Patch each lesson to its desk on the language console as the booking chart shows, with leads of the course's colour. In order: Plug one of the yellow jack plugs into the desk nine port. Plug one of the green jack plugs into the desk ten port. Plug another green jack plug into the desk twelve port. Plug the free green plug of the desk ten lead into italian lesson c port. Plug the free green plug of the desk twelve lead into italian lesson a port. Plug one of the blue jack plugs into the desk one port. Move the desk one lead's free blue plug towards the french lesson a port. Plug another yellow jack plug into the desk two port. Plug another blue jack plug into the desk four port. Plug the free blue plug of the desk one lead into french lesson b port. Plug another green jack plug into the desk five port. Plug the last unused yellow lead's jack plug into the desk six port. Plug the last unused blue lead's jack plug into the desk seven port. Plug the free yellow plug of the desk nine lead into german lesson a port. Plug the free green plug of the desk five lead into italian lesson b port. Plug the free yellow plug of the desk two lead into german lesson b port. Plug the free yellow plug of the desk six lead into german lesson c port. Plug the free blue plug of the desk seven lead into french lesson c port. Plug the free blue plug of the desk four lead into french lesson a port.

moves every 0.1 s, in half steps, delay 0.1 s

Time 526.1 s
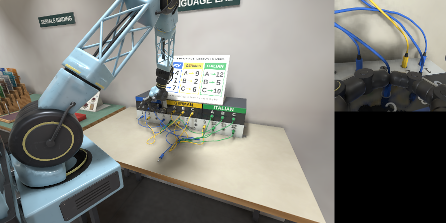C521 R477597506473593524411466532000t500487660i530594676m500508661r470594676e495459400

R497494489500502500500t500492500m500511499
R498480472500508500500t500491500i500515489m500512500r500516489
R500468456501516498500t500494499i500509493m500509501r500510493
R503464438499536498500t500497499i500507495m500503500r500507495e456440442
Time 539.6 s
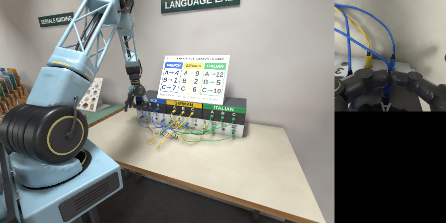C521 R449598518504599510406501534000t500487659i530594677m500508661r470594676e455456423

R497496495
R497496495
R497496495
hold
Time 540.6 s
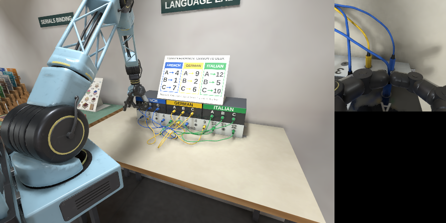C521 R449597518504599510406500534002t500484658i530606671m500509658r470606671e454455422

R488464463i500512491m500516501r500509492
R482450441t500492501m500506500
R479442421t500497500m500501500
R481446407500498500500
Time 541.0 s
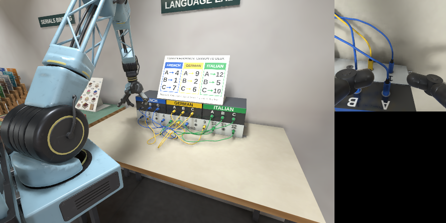C521 R446590510504599511406500534048t500463659i530624658m500535660r470623658e452448414

R483456399500498500500t500501499
R486466398500498500500
R488470399500498500500
R489470409
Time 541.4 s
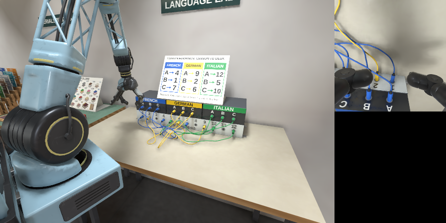C521 R443581490505599513406500533049t500463659i530624657m500535660r470624657e447435394

R489472424
R491474445498500499500
R492478464
R494486484
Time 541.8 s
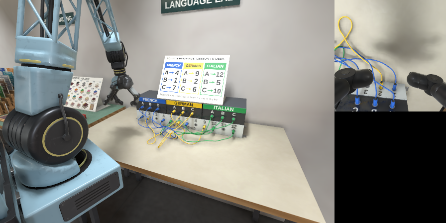C521 R440575473505599514405501532048t500463658i530624657m500535660r470624657e441428378

hold
hold
hold
hold
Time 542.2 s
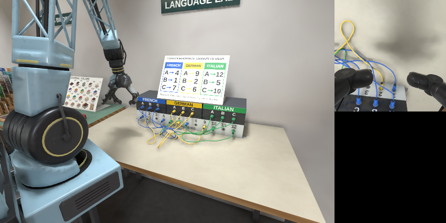C521 R440573471505599513405501532048t500463658i530624657m500535660r470624657e440427376

hold
hold
hold
hold
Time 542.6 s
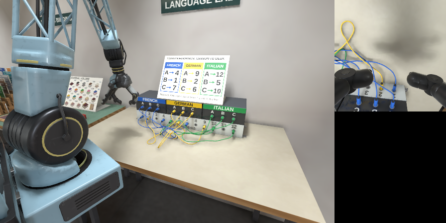C521 R440573471505599513405501532048t500463658i530624657m500535660r470624657e440427376

hold
hold
hold
hold
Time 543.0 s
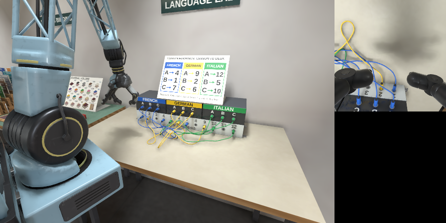C521 R440573471505599513405501532048t500463658i530624657m500535660r470624657e440427376

done
